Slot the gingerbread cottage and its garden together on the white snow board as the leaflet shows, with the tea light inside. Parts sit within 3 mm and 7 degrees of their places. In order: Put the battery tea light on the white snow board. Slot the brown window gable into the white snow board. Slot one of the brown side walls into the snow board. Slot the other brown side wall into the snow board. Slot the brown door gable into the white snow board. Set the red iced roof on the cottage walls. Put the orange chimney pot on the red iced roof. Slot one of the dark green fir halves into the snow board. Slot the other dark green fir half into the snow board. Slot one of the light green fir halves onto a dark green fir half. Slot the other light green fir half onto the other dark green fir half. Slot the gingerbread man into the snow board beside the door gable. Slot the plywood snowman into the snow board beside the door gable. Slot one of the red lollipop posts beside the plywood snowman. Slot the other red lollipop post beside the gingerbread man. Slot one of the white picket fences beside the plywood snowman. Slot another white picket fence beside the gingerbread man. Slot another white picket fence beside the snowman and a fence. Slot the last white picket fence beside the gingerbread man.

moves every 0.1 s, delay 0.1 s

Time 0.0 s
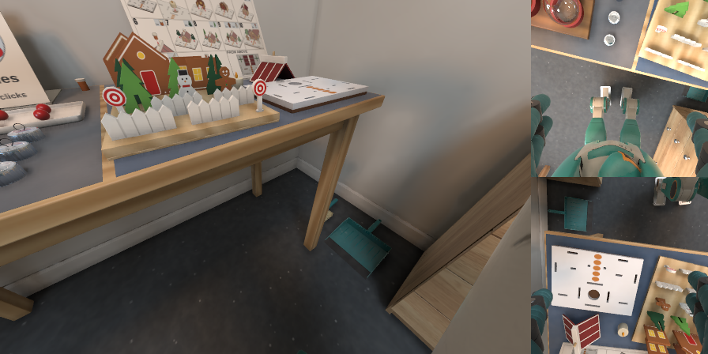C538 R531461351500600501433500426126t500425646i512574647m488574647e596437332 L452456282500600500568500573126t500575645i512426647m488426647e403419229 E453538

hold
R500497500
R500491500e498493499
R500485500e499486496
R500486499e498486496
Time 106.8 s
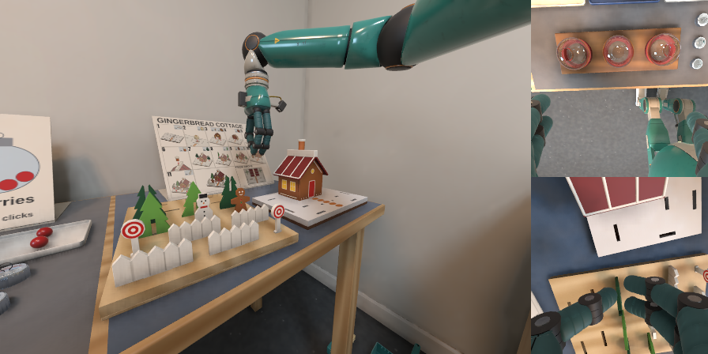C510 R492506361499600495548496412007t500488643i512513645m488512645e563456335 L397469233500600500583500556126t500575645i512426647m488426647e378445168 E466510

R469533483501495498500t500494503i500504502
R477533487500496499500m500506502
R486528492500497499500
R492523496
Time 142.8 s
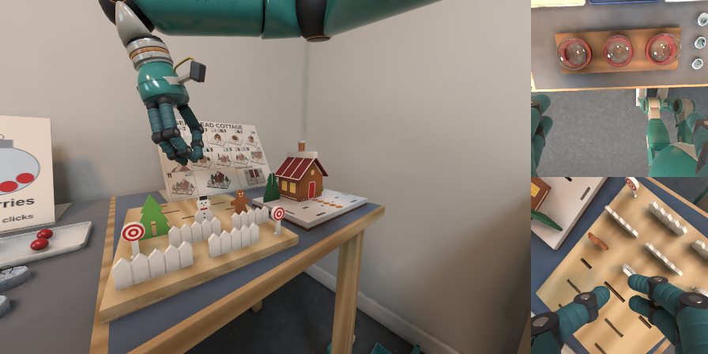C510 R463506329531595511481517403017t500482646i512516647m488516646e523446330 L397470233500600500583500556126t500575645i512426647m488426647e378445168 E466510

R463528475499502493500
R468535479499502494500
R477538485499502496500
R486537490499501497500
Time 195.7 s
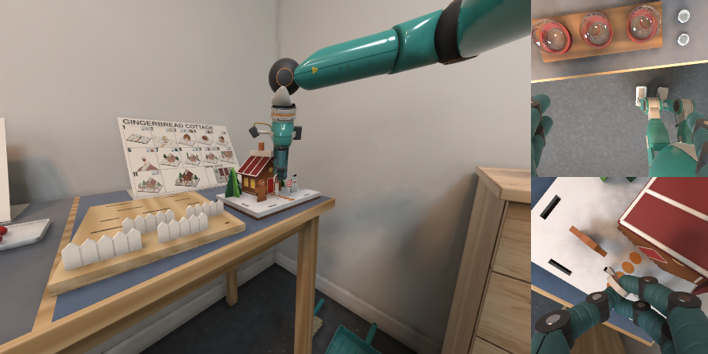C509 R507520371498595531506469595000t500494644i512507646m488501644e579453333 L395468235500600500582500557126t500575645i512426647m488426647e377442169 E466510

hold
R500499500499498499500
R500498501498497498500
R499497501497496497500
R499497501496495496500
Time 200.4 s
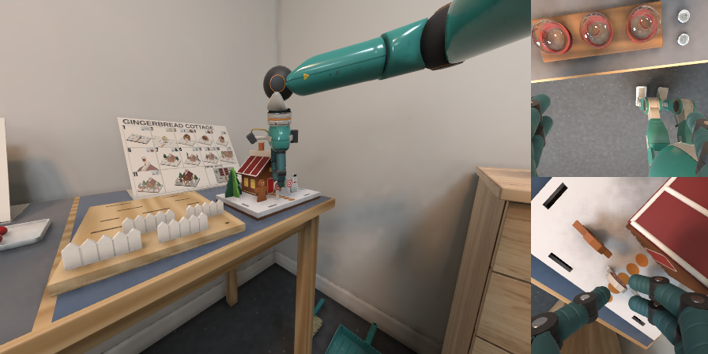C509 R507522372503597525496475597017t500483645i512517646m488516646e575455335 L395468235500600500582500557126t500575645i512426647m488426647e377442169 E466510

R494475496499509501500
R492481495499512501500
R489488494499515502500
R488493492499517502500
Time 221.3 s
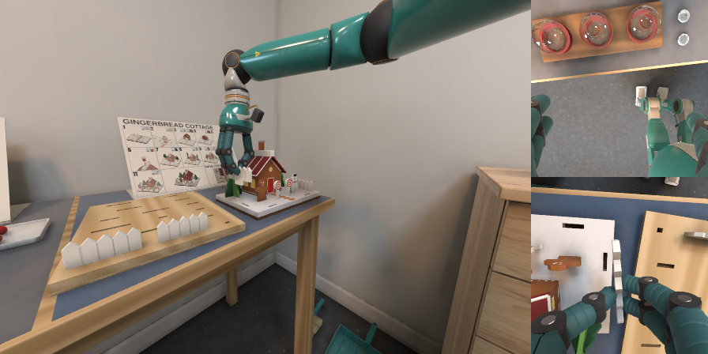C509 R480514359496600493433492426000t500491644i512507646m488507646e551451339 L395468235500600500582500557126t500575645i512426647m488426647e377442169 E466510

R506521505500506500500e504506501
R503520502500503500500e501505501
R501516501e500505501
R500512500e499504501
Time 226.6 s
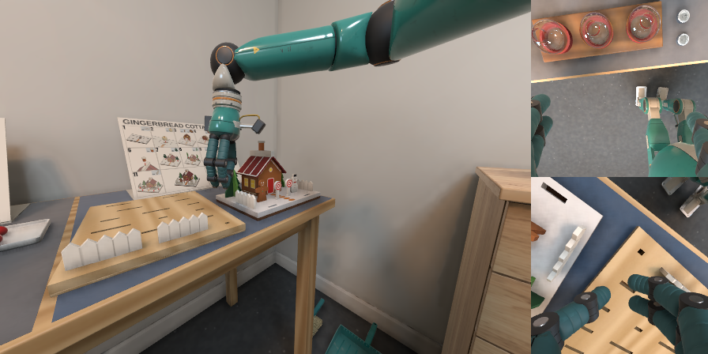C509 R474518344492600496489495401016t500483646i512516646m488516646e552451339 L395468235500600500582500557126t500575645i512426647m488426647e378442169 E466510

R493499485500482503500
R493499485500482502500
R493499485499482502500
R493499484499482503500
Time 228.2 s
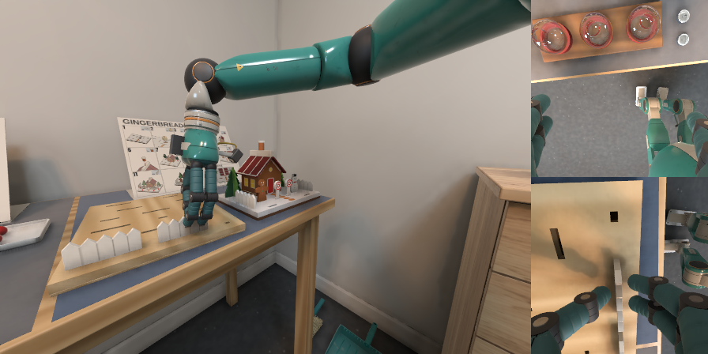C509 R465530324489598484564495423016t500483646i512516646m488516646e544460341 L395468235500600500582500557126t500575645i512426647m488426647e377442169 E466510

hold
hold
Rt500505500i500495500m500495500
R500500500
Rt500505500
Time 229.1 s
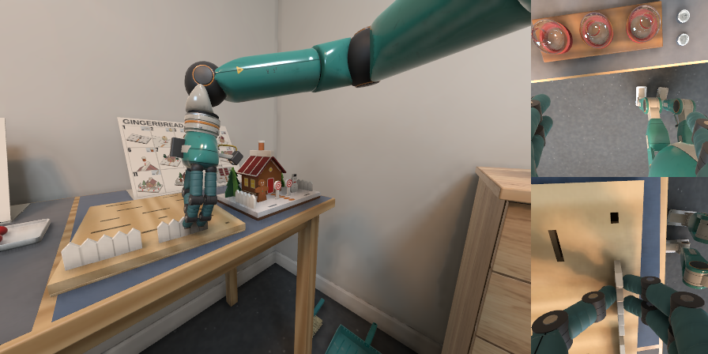C509 R465531325489598484563495423003t500489646i512510647m488510647e544460341 L395468235500600500582500557126t500575645i512426647m488426647e377442169 E466510

Rt500517491i500488494m500488494
Rt500526484i500481490m500481490
Rt500527483i500479489m500479489
R500497500t500527483i500478489m500478489
R500493500
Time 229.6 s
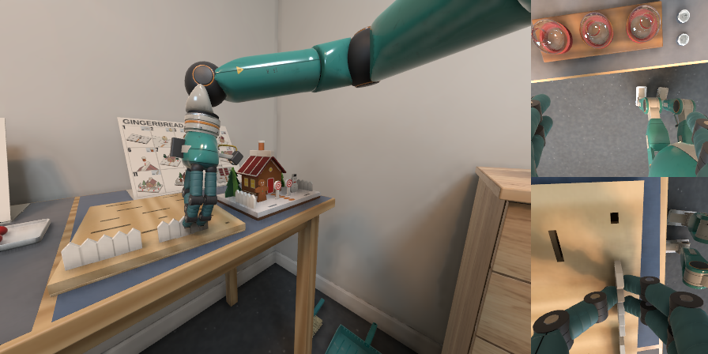C509 R465531325489598484563495423000t500492645i512509646m488509646e544460341 L395468235500600500582500557126t500575645i512426647m488426647e377442169 E466510

R500488500
R501485501
R505481504
R511477510
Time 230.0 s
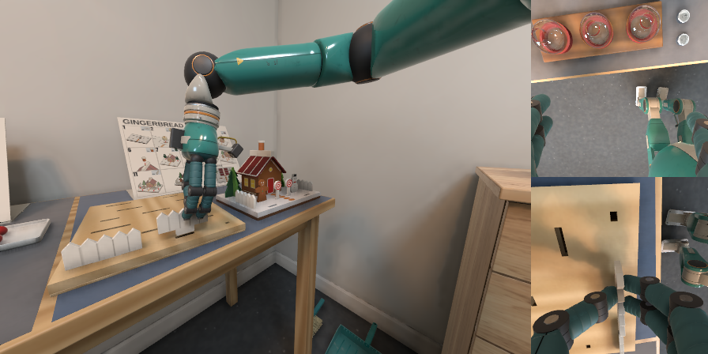C509 R465527325489598484563495423000t500492645i512509646m488509646e545458341 L395468235500600500582500557126t500575645i512426647m488426647e377442169 E466510

R519477518500499500500
R528481526
R534486531500499500500
R537491534500498499500e531495494
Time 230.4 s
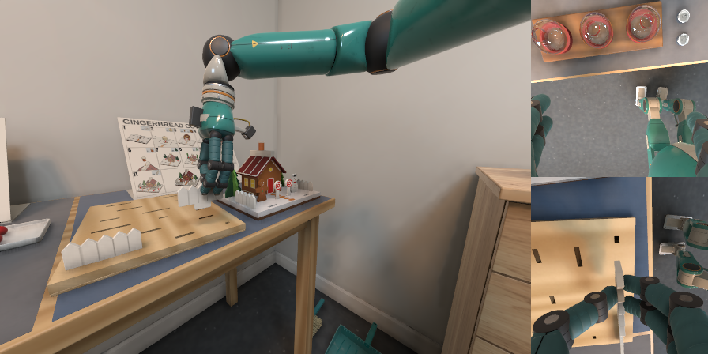C509 R473517332489598484564495423000t500492645i512509646m488509646e554454340 L395468235500600500582500557126t500575645i512426647m488426647e377442169 E466510

R538494535e529495493
R539495535499499500500e529497492
R539497535499499500500e526499492
R538497535500498499500
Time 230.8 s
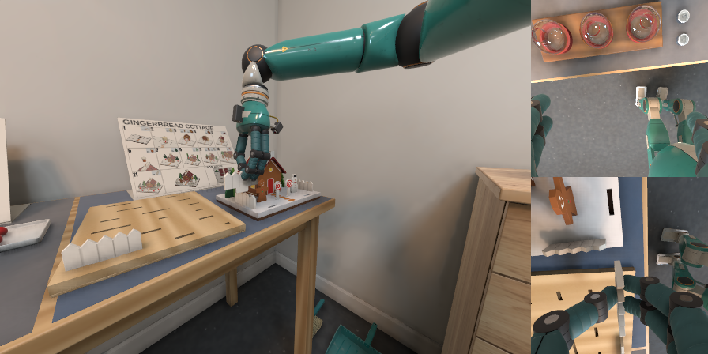C509 R490514347489598483565494425000t500492645i512509646m488509646e567453337 L395468235500600500582500557126t500575645i512426647m488426647e378442169 E466510

R538497535
R538497535500499500500
R539498535500499500500
R539498535500498499500
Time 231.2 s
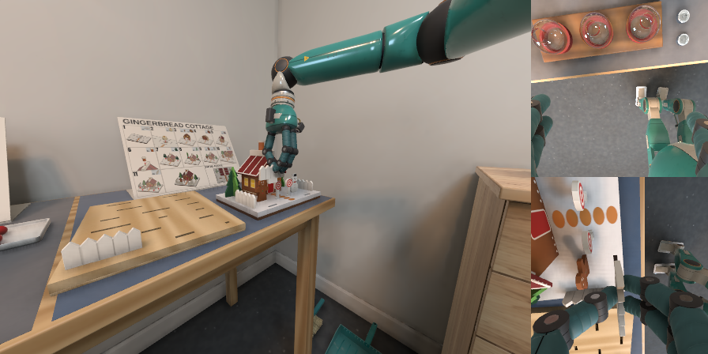C509 R506513363490598483567494426000t500492645i512509646m488509646e576453334 L395468235500600500582500557126t500575645i512426647m488426647e377442169 E466510

R538501535
R537505535
R534511531501499499500e499501501
R527517525e497505503
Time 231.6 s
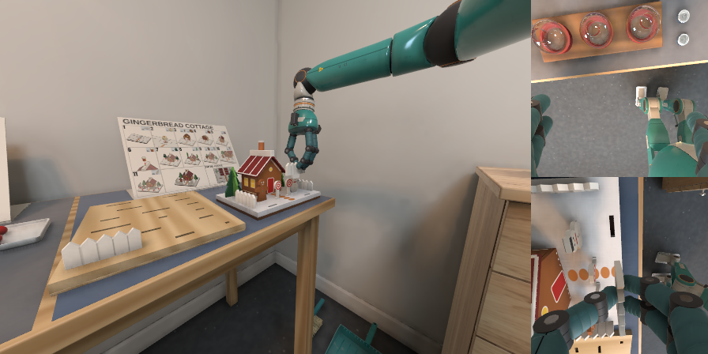C509 R523513378491598482568493427000t500492645i512509646m488509646e578454334 L395468235500600500582500557126t500575645i512426647m488426647e377442169 E466510

R518520518500499500500e496507503
R510521510500499500500
R504517504
R502514501
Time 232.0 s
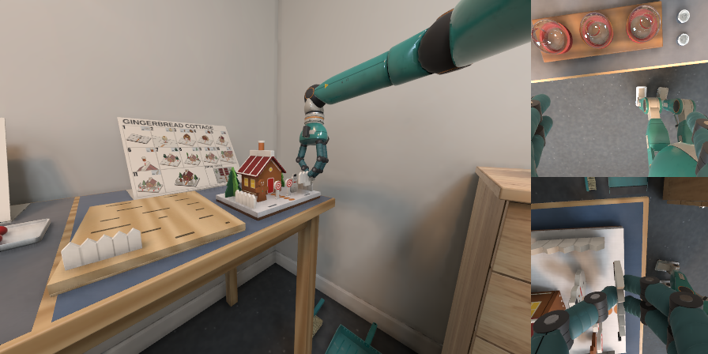C509 R532521386492598482569493428000t500492645i512509646m488509646e577457335 L395468235500600500582500557126t500575645i512426647m488426647e377442169 E466510

R500508500
hold
R500501500
hold
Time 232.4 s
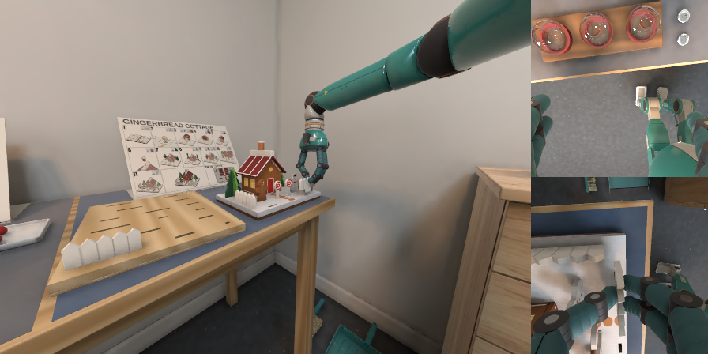C509 R532525386492598482570493429000t500492645i512509646m488509646e577458335 L395468235500600500582500557126t500575645i512426647m488426647e377442169 E466510

R500500500
R500500500
R500502500499500499500
R500504500
R499506500
R500506500
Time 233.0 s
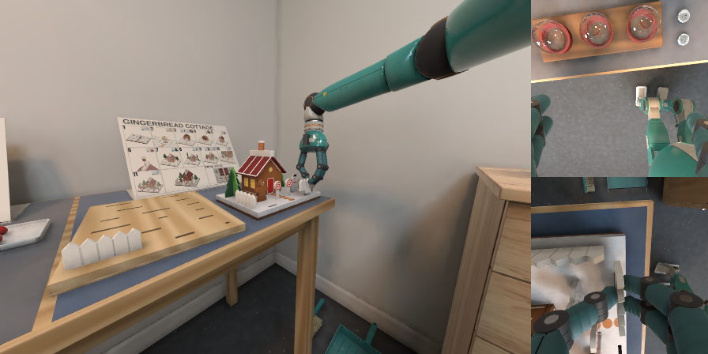C509 R532526386493598482570491429000t500492645i512509646m488509646e576459335 L395468235500600500582500557126t500575645i512426647m488426647e377442169 E466510

R500507500t500526484i500478488m500478488
R500505500
hold
hold
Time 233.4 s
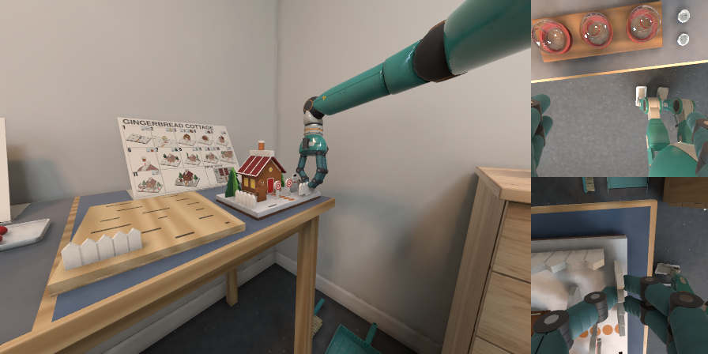C509 R532529386493598482569491429000t500492645i512509646m488509646e576460335 L395468235500600500582500557126t500575645i512426647m488426647e377442169 E466510

R500503500
R500505500
R500506500
R500504500
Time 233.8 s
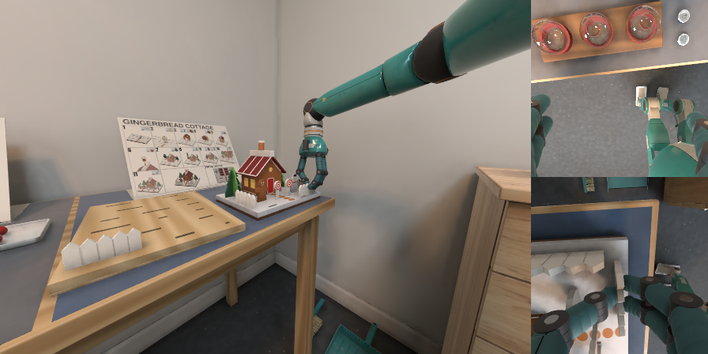C509 R532530386493598482569491429000t500492645i512509646m488509646e576460336 L395468235500600500582500557126t500575645i512426647m488426647e377442169 E466510

R500502500
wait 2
Rt500514493i500488495m500488495
Rt500499500i500499500m500499500
Rt500499500i500501500m500501500
Rt500498500i500503500m500503500
R500502500t500497500i500504500m500504500
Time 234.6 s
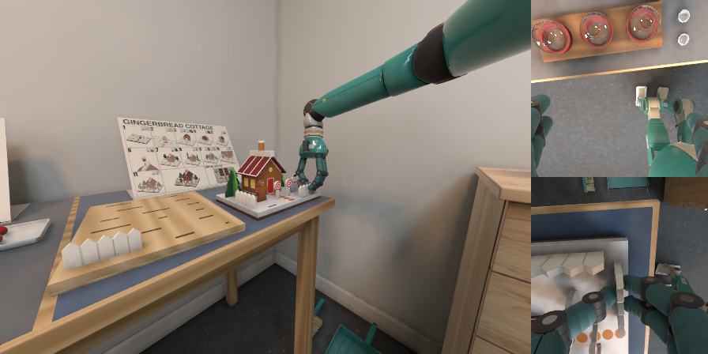C509 R532530387493598482569492429003t500490645i512510647m488510647e576460336 L395468235500600500582500557126t500575645i512426647m488426647e377442169 E466510

R500501500t500494500i500506500m500506500
Rt500494500
hold
hold
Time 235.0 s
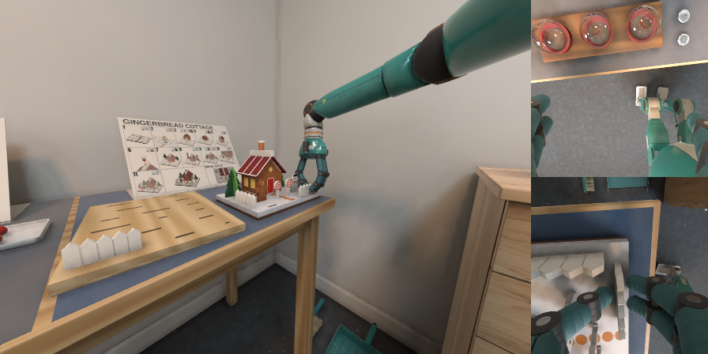C509 R532531386493598482569491429013t500484645i512515646m488515646e576461336 L395468235500600500582500557126t500575645i512426647m488426647e377442169 E466510

hold
R500496500
R500490500
R499481499
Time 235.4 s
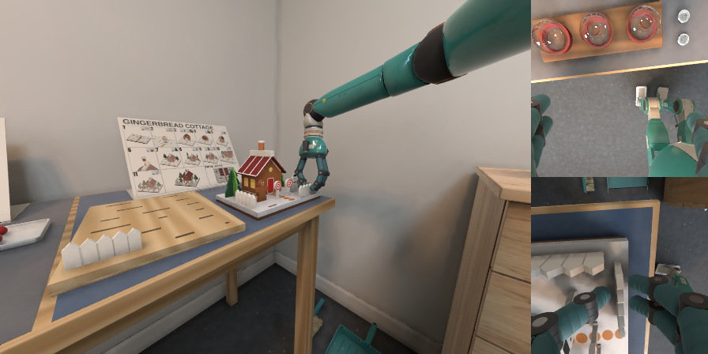C509 R532530386493598482569491429017t500483645i512516647m488516647e576460336 L395468235500600500582500557126t500575645i512426647m488426647e377442169 E466510

R497473497500501500500
R492466493
R484462486501500499500
R475465478502500498500
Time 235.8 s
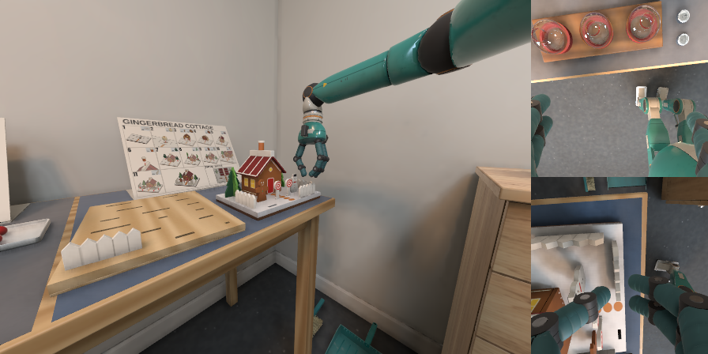C509 R529517384493598482569492428017t500483645i512517647m488516647e577457335 L395468235500600500582500557126t500575645i512426647m488426647e377442169 E466510

R468474471503501497500
R462485467503501497500
R459495464503501496500e489493503
R458502464503501496500e484494505
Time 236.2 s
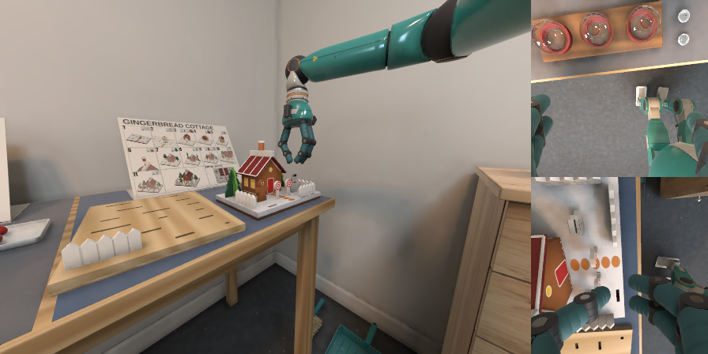C509 R515508371497599487568493427017t500483645i512516647m488516647e577452334 L395468235500600500582500557126t500575645i512426647m488426647e377442169 E466510

R458504464503501497500
R459505463503501497500
R459505463503501497500
R458506463503501497500
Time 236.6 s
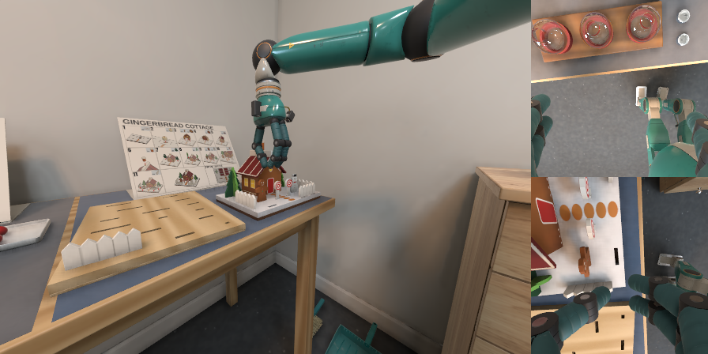C509 R497510355502600492566493425017t500483645i512516647m488516647e568451336 L395468235500600500582500557126t500575645i512426647m488426647e377442169 E466510

R458505464503501497500
R458505464503501497500e459496505
R458505464503501497500
R458505463503501497500
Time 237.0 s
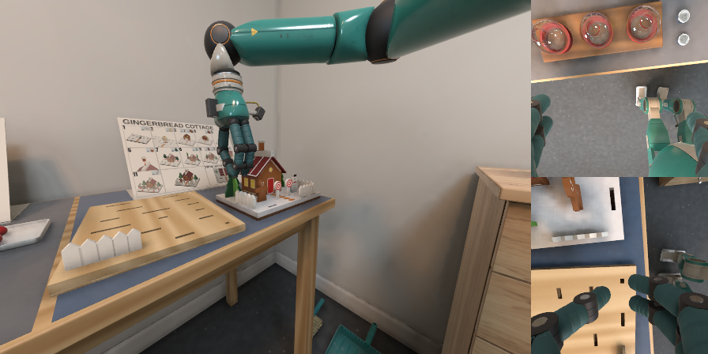C509 R479512339507600497565494424017t500483645i512516647m488516647e552450339 L395468235500600500582500557126t500575645i512426647m488426647e377442169 E466510

R459505463503501497500
R459505463504501497500
R459506464504501496500
R458508464503501496500
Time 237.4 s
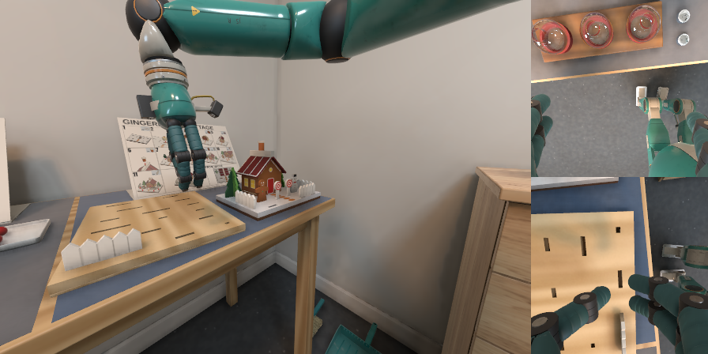C509 R461514323512599503563495423017t500483645i512516647m488516647e530450338 L395468235500600500582500557126t500575645i512426647m488426647e377442169 E466510

R459511464503501497500
R463516467503501498500e452505479
R469521473503500498500
R477523480502500498500
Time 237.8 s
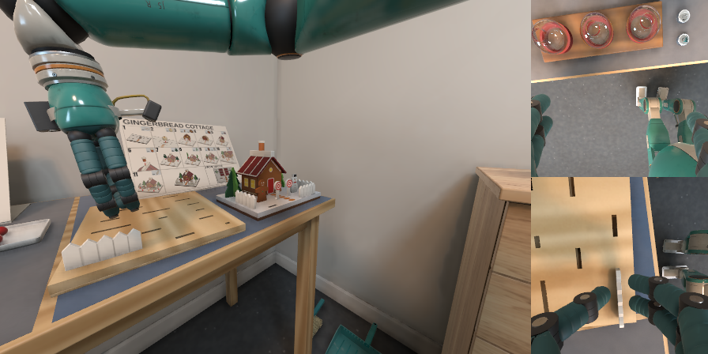C509 R445520309517598507562495422017t500483645i512516647m488516647e507452330 L395468235500600500582500557126t500575645i512426647m488426647e378442169 E466510

R486524488
R493520495
R498516498
R500510499
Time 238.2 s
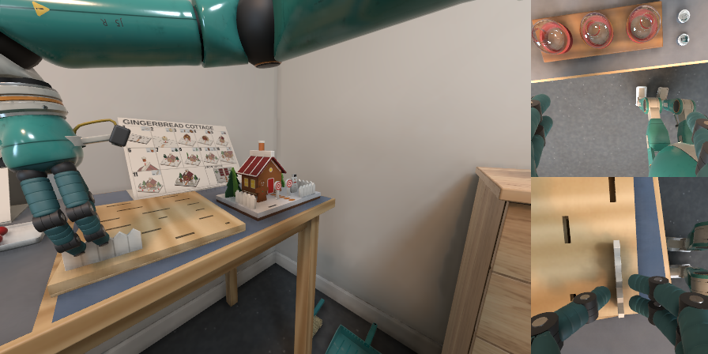C509 R439529304519598508562495422017t500483645i512516647m488516647e497458324 L395468235500600500582500557126t500575645i512426647m488426647e378442169 E466510

hold
hold
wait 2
Rt500504500i500496500m500496500
Ri500495500m500495500
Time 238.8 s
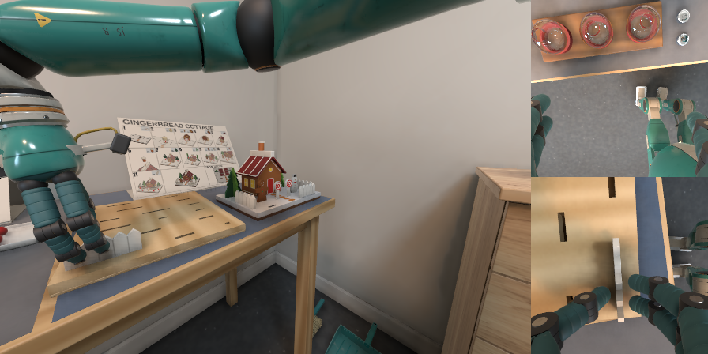C509 R439531304518598508562495422016t500483645i512516647m488516647e497459325 L395468235500600500582500557126t500575645i512426647m488426647e378442169 E466510

Rt500505500i500495500m500495500
Rt500505500i500495500m500495500
Rt500504500i500495500m500495500
Rt500504500i500495500m500495500
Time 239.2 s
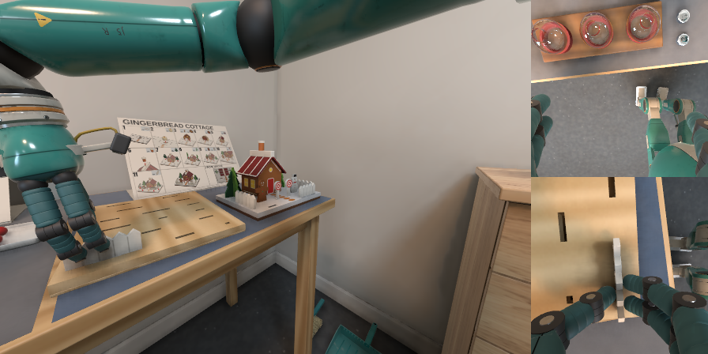C509 R439531304518598508562495422005t500489645i512511647m488511647e497459325 L395468235500600500582500557126t500575645i512426647m488426647e378442169 E466510

Rt500501500i500499500m500499500
Rt500511495i500492496m500492496
Rt500521488i500484492m500484492
Rt500528482i500478488m500479488
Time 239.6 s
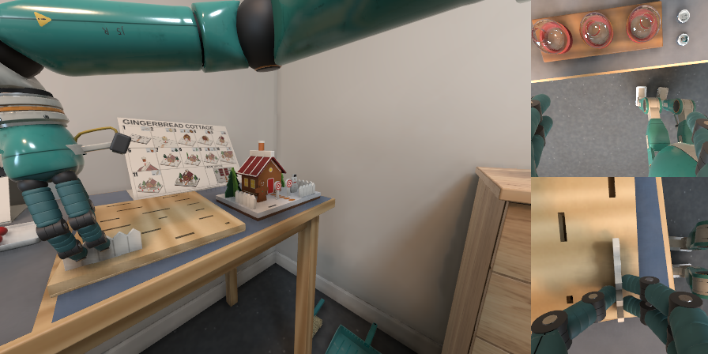C509 R439531304518598508562495422001t500490645i512509647m488508646e497459325 L395468235500600500582500557126t500575645i512426647m488426647e378442169 E466510

Rt500526484i500479489
R500495500t500526484m500479489
R500490500
R501486501
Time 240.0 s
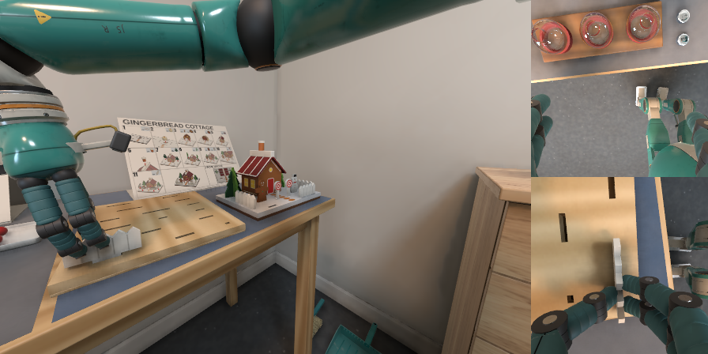C509 R439530304518598508562495422000t500491644i512508646m488508646e497459325 L395468235500600500582500557126t500575645i512426647m488426647e378442169 E466510

R502483502
R507480506
R515477512
R524478521500499500500
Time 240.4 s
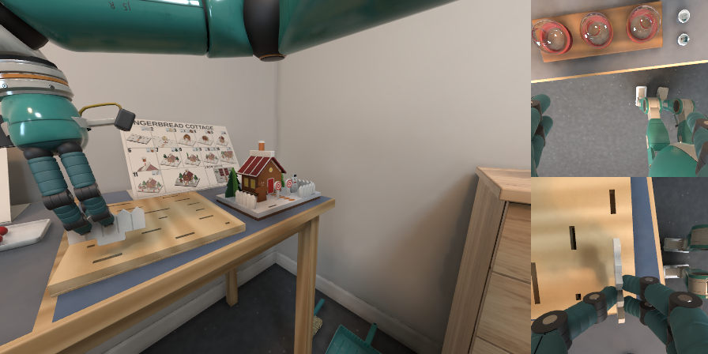C509 R442522306518598508562495422000t500491644i512508646m488508646e499455326 L395468235500600500582500557126t500575645i512426647m488426647e378442169 E466510

R532482528
R537488532499499499500
R539492533499499499500
R540495533500499499500e543493513
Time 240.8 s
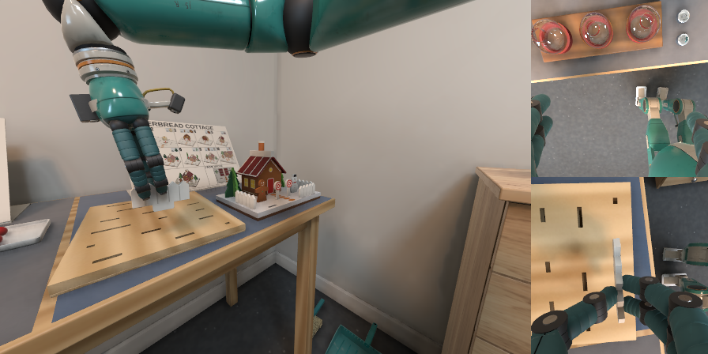C509 R455515318518598508563495422000t500491644i512508646m488508646e514450333 L395468235500600500582500557126t500575645i512426647m488426647e378442169 E466510

R540496533500498499500
R539496534
R539497534499499499500
R540498534499499499500
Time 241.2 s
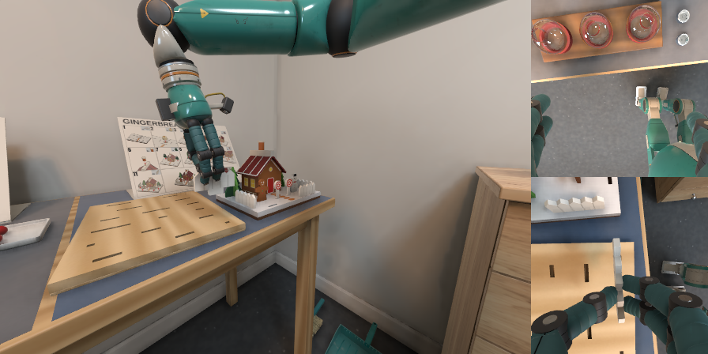C509 R473513333519598508565494424000t500491644i512508646m488508646e533448338 L395468235500600500582500557126t500575645i512426647m488426647e377442169 E466510

R540499534500498499500
R539502533
R537506532500499499500e535502498
R531514527e527504498
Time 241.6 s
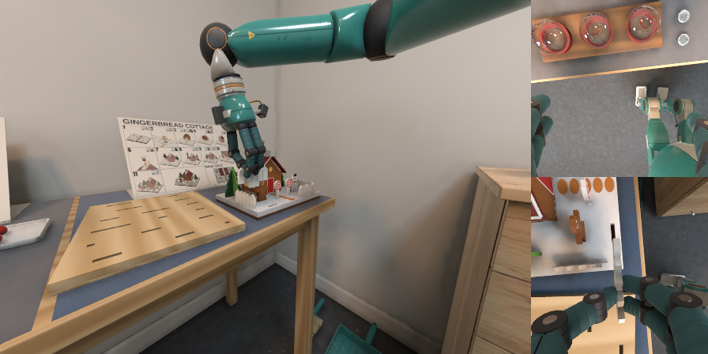C509 R490513347519598508566493425000t500491644i512508646m488508646e550449339 L395468235500600500582500557126t500575645i512426647m488426647e377442169 E466510

R524519521500499500500e520504498
R515521513e510508500
R507519506e504508501
R502515502t500525485i500478488e500505501
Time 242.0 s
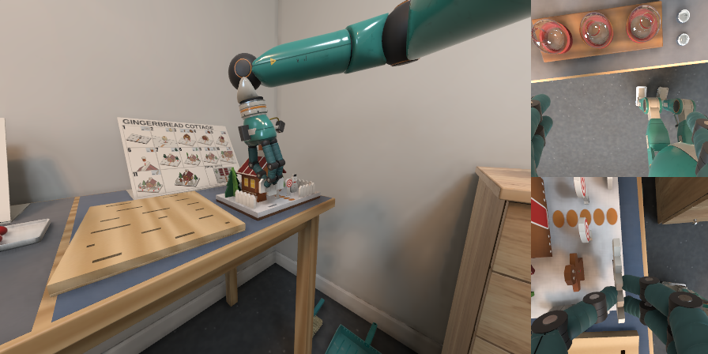C509 R499521355520598508567492426000t500491644i512508646m488508646e559451339 L395468235500600500582500557126t500575645i512426647m488426647e377442169 E466510

R500511500
hold
hold
R499500500
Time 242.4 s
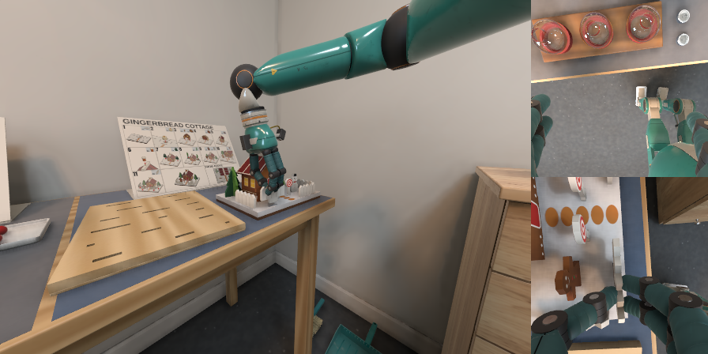C509 R499525356520598508567493426000t500491644i512508646m488508646e560453339 L395468235500600500582500557126t500575645i512426647m488426647e377442169 E466510

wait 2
R500501500500500499500
R500503500
R500505500
R500506500
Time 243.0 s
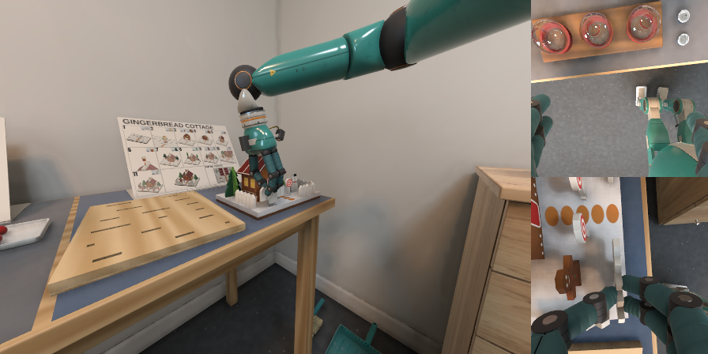C509 R499525356520598508567492426000t500491644i512508646m488508646e559453339 L395468235500600500582500557126t500575645i512426647m488426647e377442169 E466510

R500507500
R500506500
R500503500
hold
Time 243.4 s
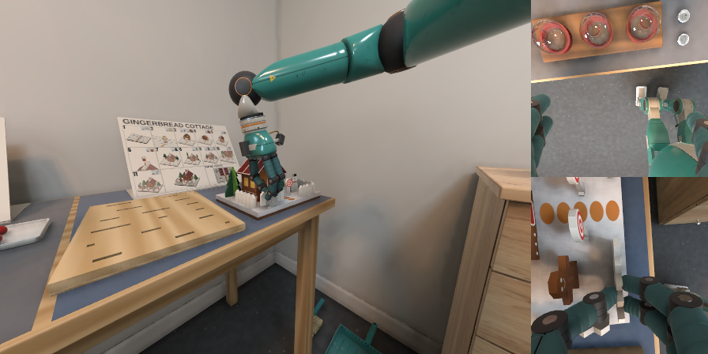C509 R499528356520598508567492426000t500491644i512508646m488508646e558454339 L395468235500600500582500557126t500575645i512426647m488426647e377442169 E466510

hold
R500503500
R500505500
R500506500
R500505500
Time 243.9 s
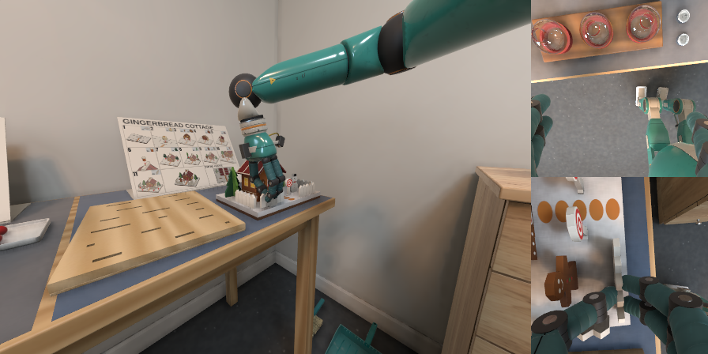C509 R499529356520598508567492426000t500491644i512508646m488508646e558455340 L395468235500600500582500557126t500575645i512426647m488426647e377442169 E466510

hold
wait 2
Rt500513493i500489495m500489495
Rt500499500i500499500m500499500
Rt500499500i500501500m500501500
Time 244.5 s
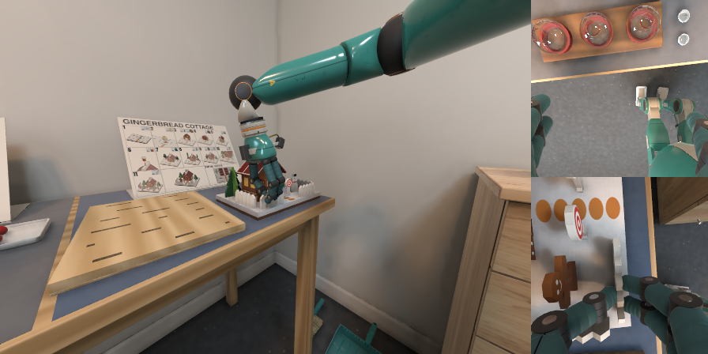C509 R499530356520598508567492426000t500491644i512508646m488508646e558455340 L395468235500600500582500557126t500575645i512426647m488426647e377442169 E466510

Rt500498500i500503500m500503500
Rt500497500i500504500m500504500
Rt500495500i500506500m500506500
Rt500495500
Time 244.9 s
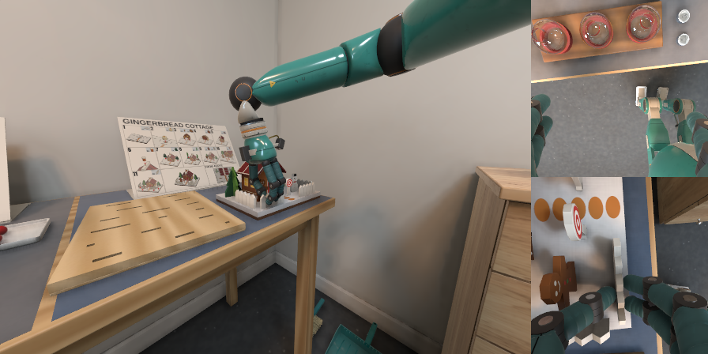C509 R499531356520598508567492426007t500487645i512512646m488512646e558456340 L395468235500600500582500557126t500575645i512426647m488426647e377442169 E466510

hold
hold
Rt500499501
R500498500
R500494500
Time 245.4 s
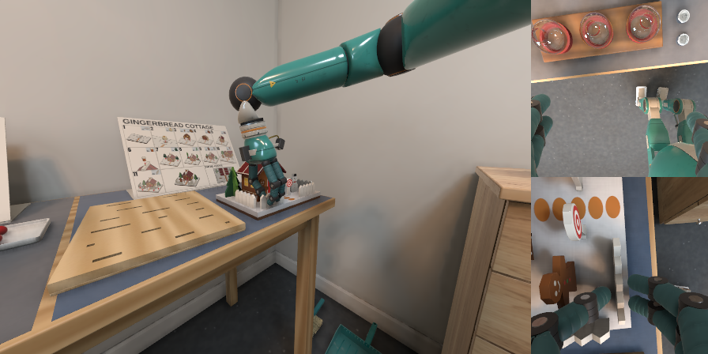C509 R499531356520598508567492426016t500483645i512516646m488516646e558456340 L395468235500600500582500557126t500575645i512426647m488426647e377442169 E466510

R500490500
R500486500
R500486500
R500490500
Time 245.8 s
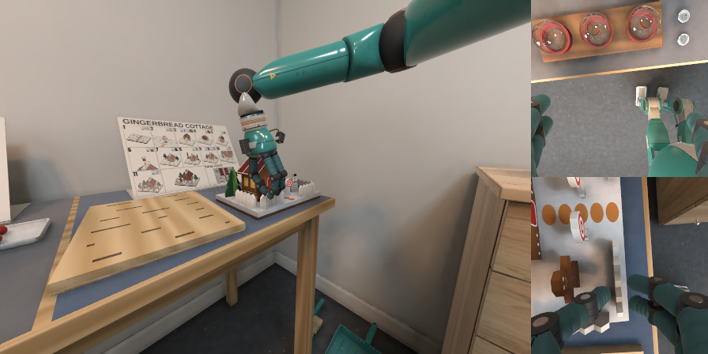C509 R499526356520598508567492426016t500483646i512516646m488516646e559454339 L395468235500600500582500557126t500575645i512426647m488426647e377442169 E466510

R500494500
hold
hold
hold
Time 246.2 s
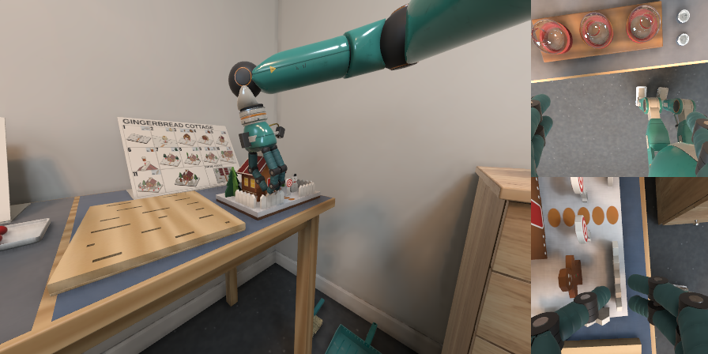C509 R499524356520598508567492426016t500483646i512516646m488516646e559453339 L395468235500600500582500557126t500575645i512426647m488426647e377442169 E466510

hold
R500495500t500496500i500504500m500504500
R500488500t500488500i500513500m500513500
R500480500t500480500i500520500m500520500
R500473500t500482500i500519500m500519500
R500465500
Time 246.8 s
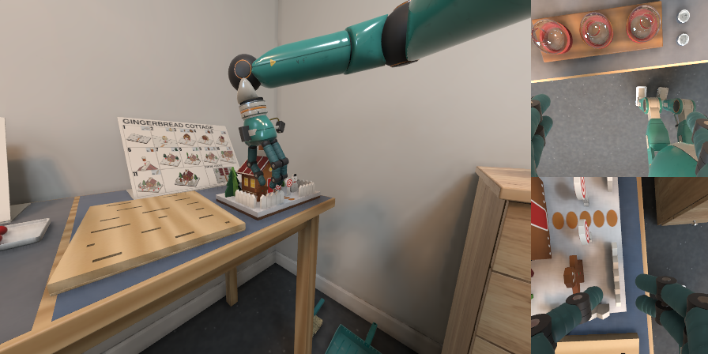C509 R499519355520598508567492426038t500472646i512527647m488527647e560451339 L395468235500600500582500557126t500575645i512426647m488426647e377442169 E466510

R500459500e500484496
R500455500e499481495
R500453500
R500455500
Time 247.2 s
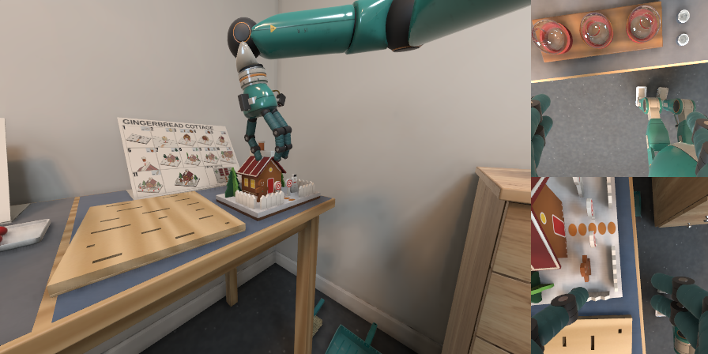C509 R499502356520598508567492426061t500461646i512539647m488539646e560445337 L395468235500600500582500557126t500575645i512426647m488426647e377442169 E466510

R500459500
R500465500e495484495
R499473500e495482494
R499481500e496486495
